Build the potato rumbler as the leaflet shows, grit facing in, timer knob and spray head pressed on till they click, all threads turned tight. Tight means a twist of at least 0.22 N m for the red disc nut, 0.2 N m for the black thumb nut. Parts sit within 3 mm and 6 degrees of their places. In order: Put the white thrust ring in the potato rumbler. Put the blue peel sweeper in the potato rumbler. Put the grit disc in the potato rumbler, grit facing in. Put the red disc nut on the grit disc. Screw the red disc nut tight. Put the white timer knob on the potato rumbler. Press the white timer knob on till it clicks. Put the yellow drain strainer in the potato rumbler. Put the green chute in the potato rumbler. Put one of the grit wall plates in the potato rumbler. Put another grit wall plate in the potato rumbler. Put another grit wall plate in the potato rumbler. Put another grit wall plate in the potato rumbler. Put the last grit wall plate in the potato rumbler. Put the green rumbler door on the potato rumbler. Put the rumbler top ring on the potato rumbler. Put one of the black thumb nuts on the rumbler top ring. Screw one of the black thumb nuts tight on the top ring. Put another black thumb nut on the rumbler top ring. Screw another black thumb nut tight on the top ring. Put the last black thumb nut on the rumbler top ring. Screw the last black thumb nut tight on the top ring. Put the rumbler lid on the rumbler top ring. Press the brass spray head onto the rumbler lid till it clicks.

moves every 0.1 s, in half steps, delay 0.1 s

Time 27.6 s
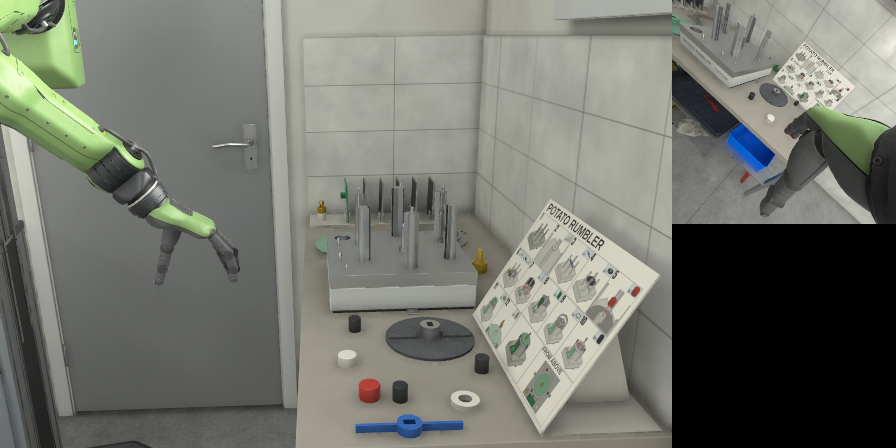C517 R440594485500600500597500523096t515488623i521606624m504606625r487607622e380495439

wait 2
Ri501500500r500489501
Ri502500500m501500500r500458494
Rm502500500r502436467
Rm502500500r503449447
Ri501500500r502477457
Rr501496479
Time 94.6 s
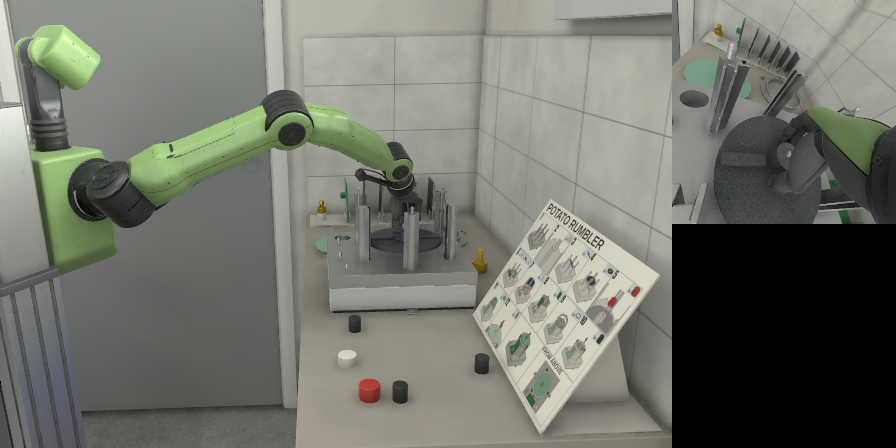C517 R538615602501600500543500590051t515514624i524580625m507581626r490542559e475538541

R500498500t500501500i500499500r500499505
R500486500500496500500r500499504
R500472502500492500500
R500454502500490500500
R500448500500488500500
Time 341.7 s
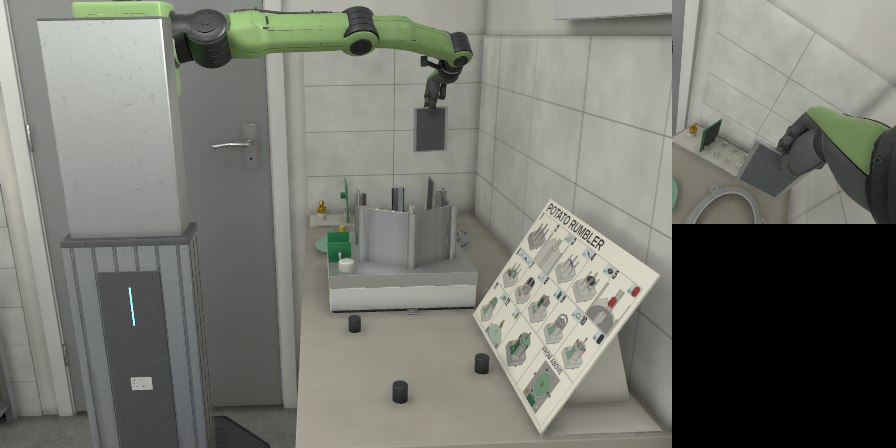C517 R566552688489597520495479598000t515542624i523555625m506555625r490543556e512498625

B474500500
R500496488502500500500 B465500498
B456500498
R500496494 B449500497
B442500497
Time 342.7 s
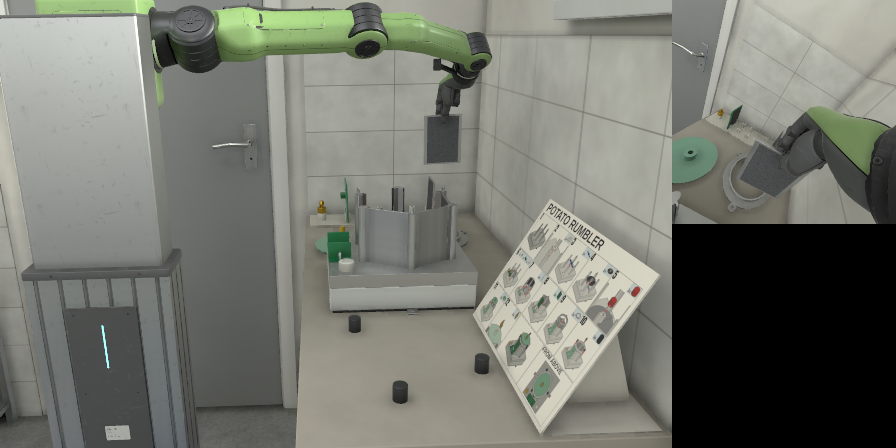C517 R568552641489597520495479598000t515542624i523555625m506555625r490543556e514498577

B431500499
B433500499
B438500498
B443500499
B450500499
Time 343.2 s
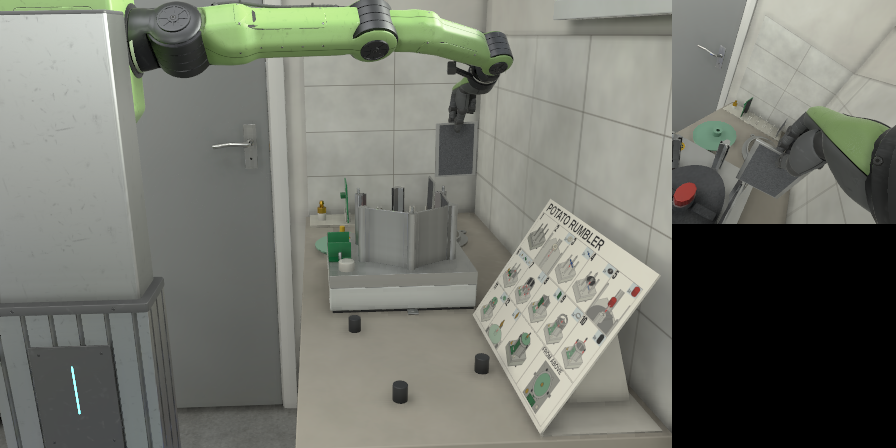C517 R570552604489597520495479598000t515542624i523555625m506555625r490543556e515498541

B457500499
B466500499
B476500499
B485500500
B494500503
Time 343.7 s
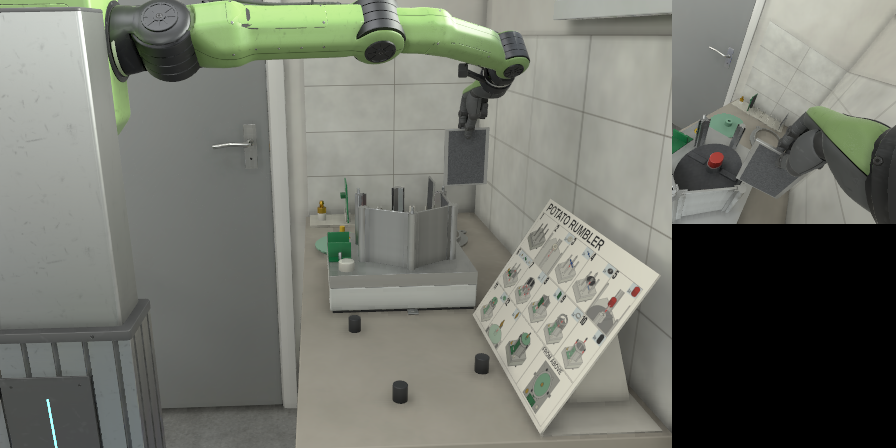C517 R571552581490597521496479598000t515542624i523555625m506555625r490543556e516498518

B499500515
B501500534
R496498508 B501500551
B500500559
R494498504 B500500557
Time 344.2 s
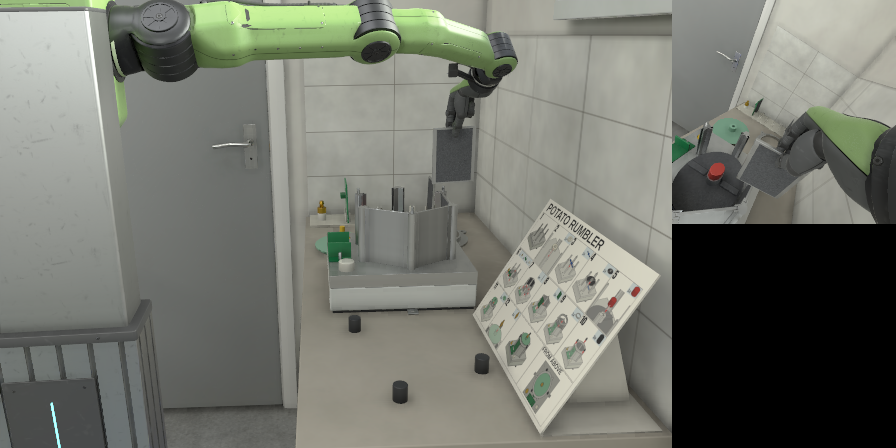C517 R563552595488597520488479597000t515542624i523555625m506555625r490543556e513498528

R498498498 B500500545
B500500526
R504498494t506549464
R506498492
hold
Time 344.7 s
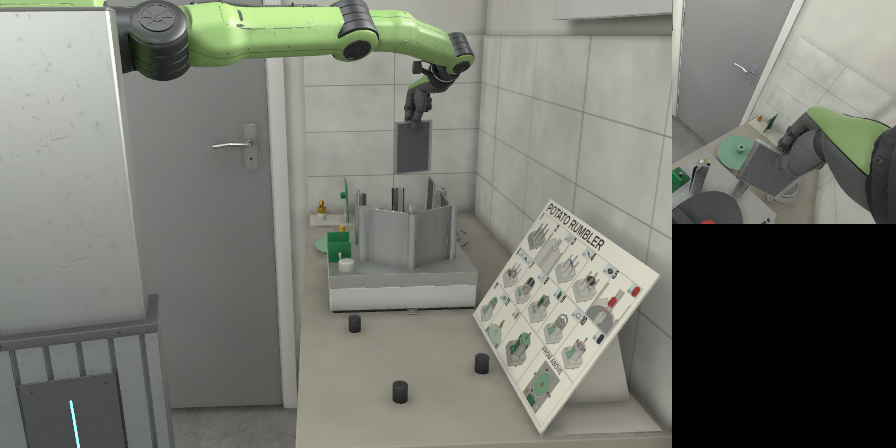C517 R546552618486597517475480595000t515542624i523555625m506555625r490543556e506498544

R498498500
hold
hold
hold
hold
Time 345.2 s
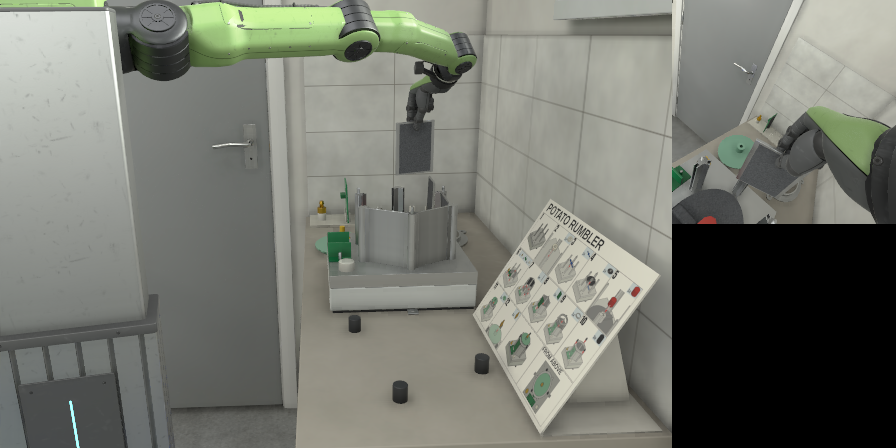C517 R546552617486597518475479595000t515542624i523555625m506555625r490543556e506498544

R480494508498492500500
R456492519496482498500
R428488529492470498500
R412488531490464498500
R418490525492466500500
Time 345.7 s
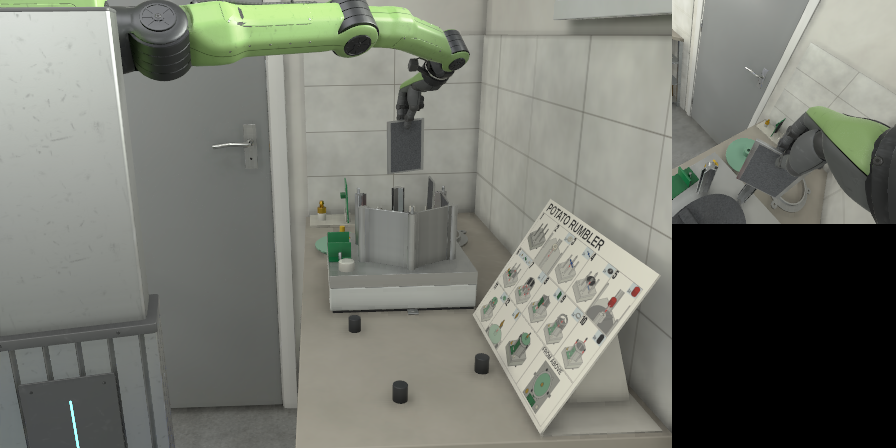C517 R536551621484598511461483591000t515542624i523555625m506555625r490543556e504493548

R438492515494476500500
R466496506496486500500
hold
hold
hold
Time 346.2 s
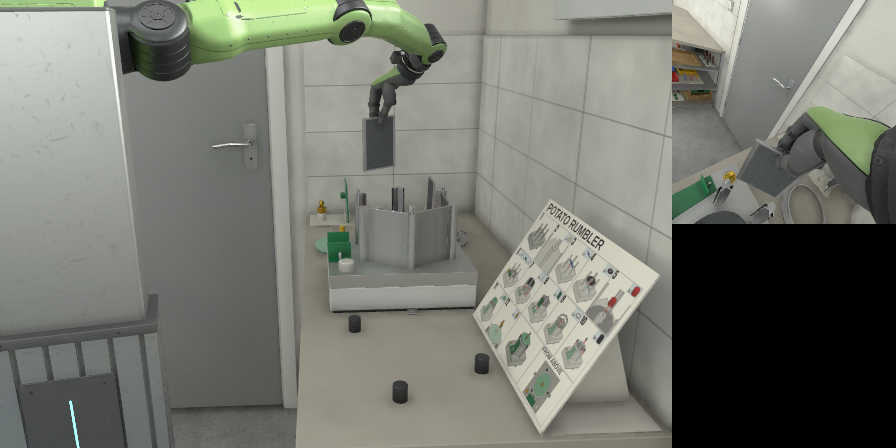C517 R525550624483599505447487584000t515542624i523555625m506555625r490543556e502490551

hold
hold
R500508498e500510500
R500524498e500526500
R500540500e500540500
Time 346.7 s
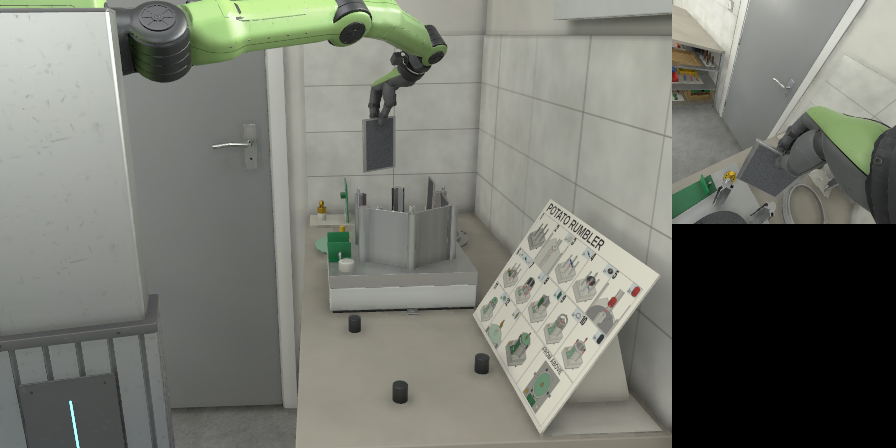C517 R525552624483598505447487584000t515542624i523555625m506555625r490543556e502493551

R500546502e500546500
R500544500e500546500
R498532500e500538500
R498514500e500520500
hold
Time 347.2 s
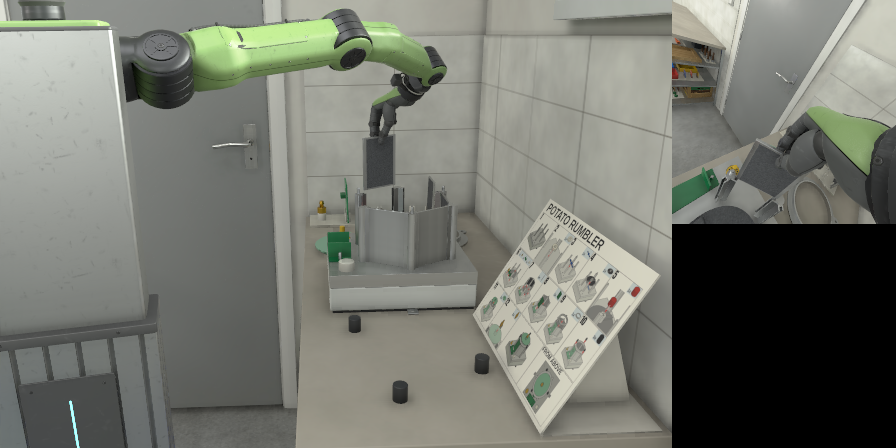C517 R525562624483598505447487584000t515542624i523555625m506555625r490543556e502503551

hold
hold
hold
R500500498500502500500
R502498498498502502500
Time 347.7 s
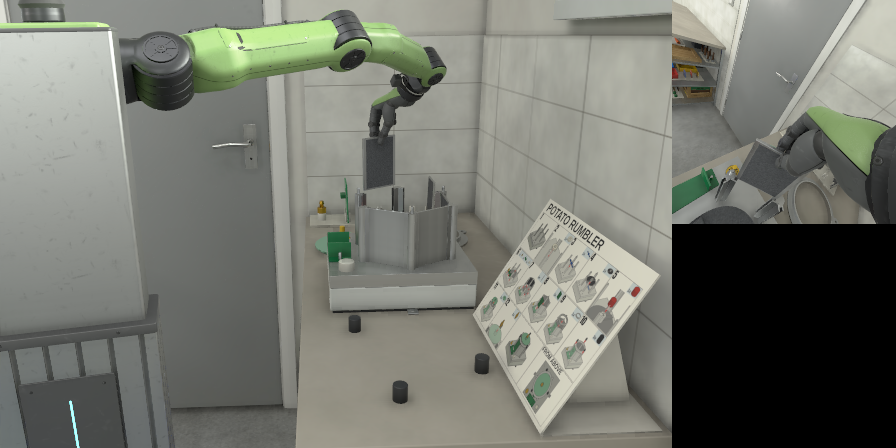C517 R525562624483598505448487584000t515542624i523555625m506555625r490543556e502503551

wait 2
R498498500500500500500
hold
Rt506548465i494472483m498471479
hold
R498498502
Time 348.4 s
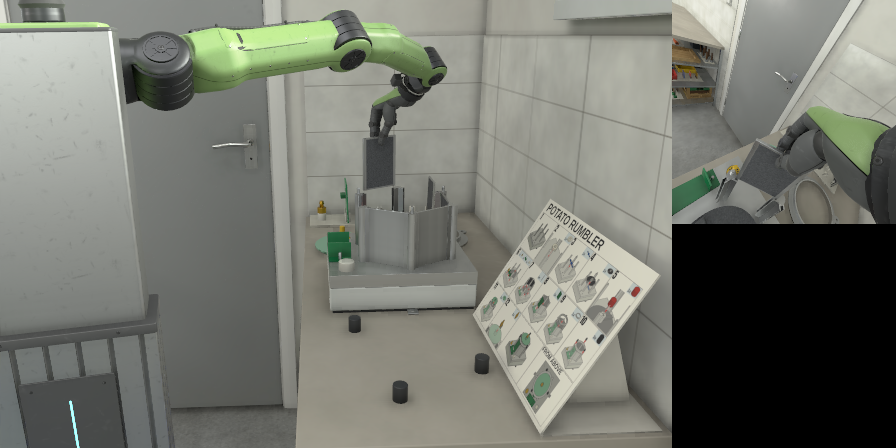C517 R526562624483598504448487585000t515542624i523555625m506554625r490543556e502503551

hold
hold
hold
R500502500
R500512500e500514500
R500520498e500524500
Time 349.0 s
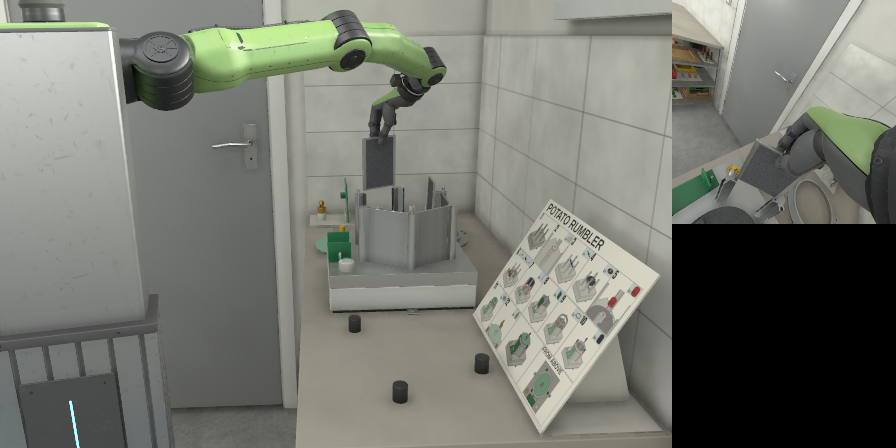C517 R525563624483598505448487585000t515542624i523555625m506554625r490543556e502504551

R500518500e500520498
hold
hold
hold
hold
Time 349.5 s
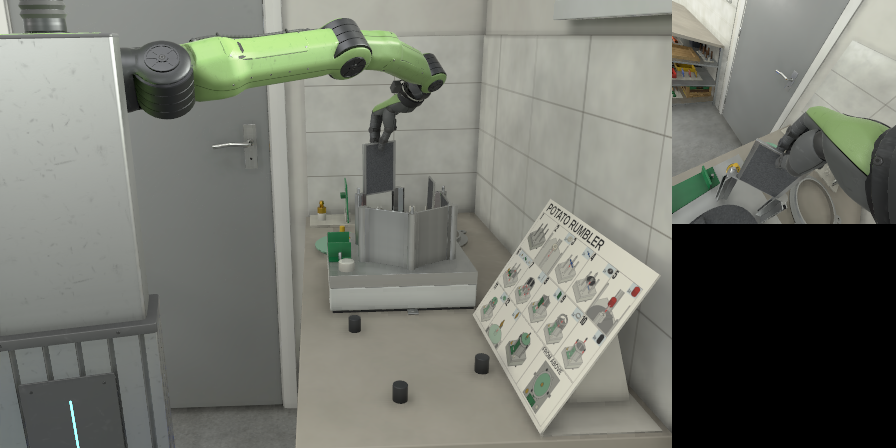C517 R525565624483598504448487585000t515542624i523555625m506554625r490543556e502506551

hold
R500502500
R498510500e500512500
R498524498e500526500
R500538500e500538500
R500548500e502546498
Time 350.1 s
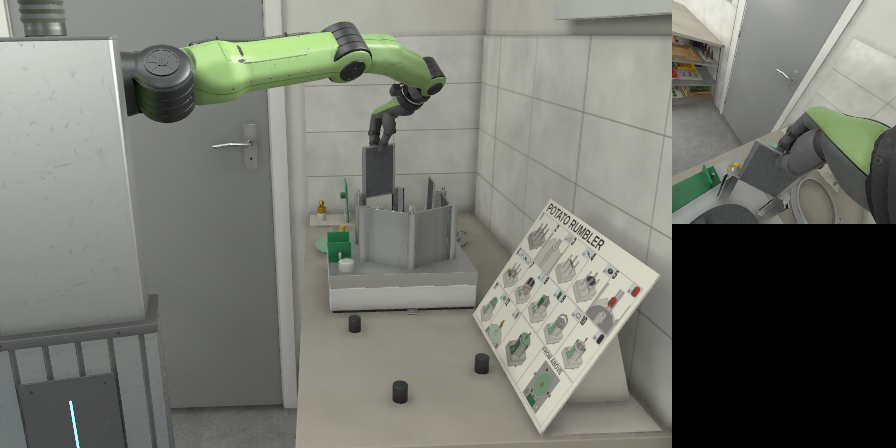C517 R525569624483598504448487585000t515542624i523555625m506554625r490543556e502511551

R500556500e502550498
R500552500e502548498
R500546500e500546498
R500544500e500546500
R500546500e500546498
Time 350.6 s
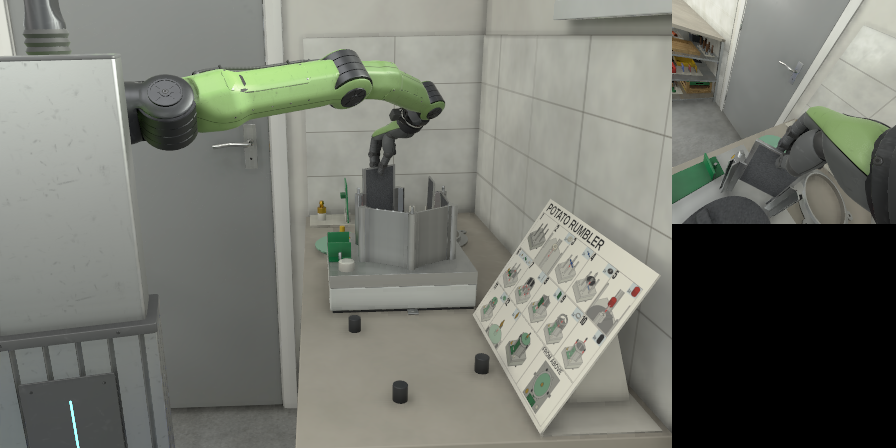C517 R525582624483598504448487585000t515542624i523554625m506554625r490543556e503521551

R500544502e500546500
R500546502e500546500
R500542502e500546500
R500532500e498542502
R500516500e498526502
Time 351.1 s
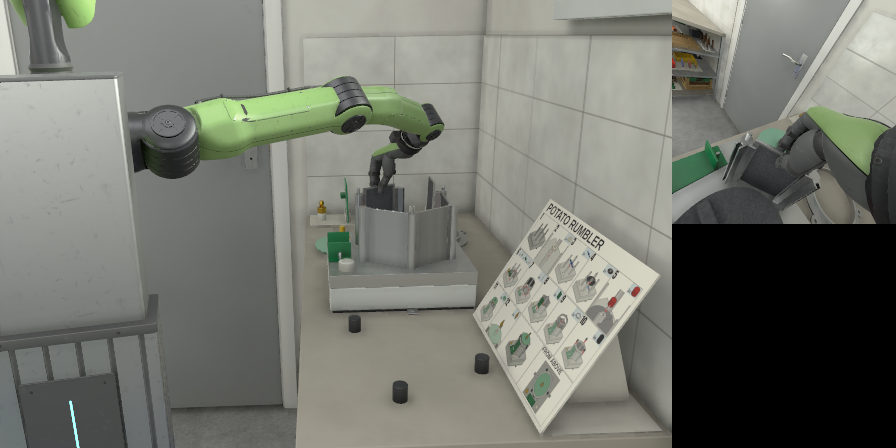C517 R525595624483598504448487585000t515542624i523554625m506554625r490543556e502536551

hold
R498498500
hold
hold
R500502500t503539477i496479489m499478486
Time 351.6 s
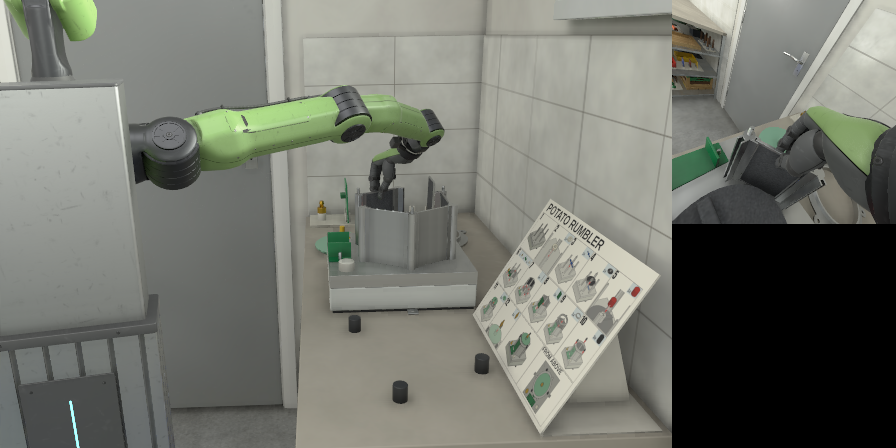C517 R525596624483598504448487585000t515542624i523554625m506554625r490543556e502537551

Rt500515494i499492497m500492496
R498500500t500499500i500501500m500501500
Rt500498500i500502500m500502500
Rt500498500i500503500m499503500
Rt500497499i500504500m500504500
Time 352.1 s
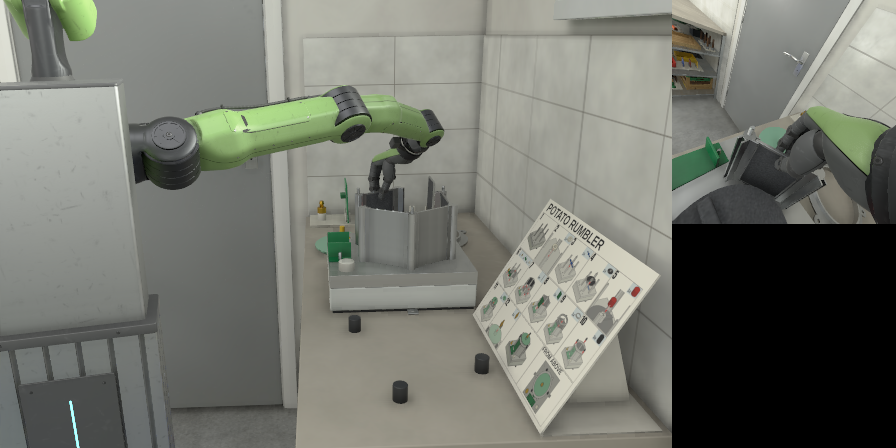C517 R525596624483598504448487585003t515538624i523557625m506557625r490543556e502537551

Rt500492499i500507500m500507500r500498504
Rt500493500i500504500m501504500r500499505
Rt500496501r500499505
Rr500499506
R500498500
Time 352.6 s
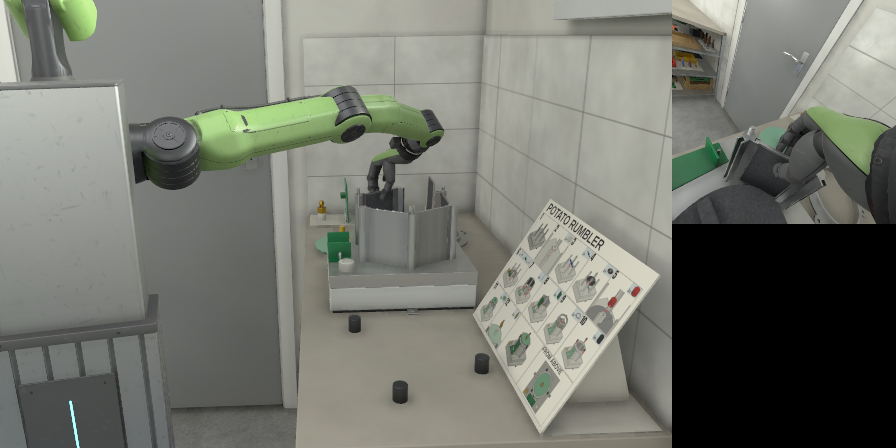C517 R525596624483598504448487585016t515531624i523562625m506562625r490542560e502537551

R500488500r500499504
R500474500500500502500
R500456500500498502500
R500446500498498502500
R498452500498498502500
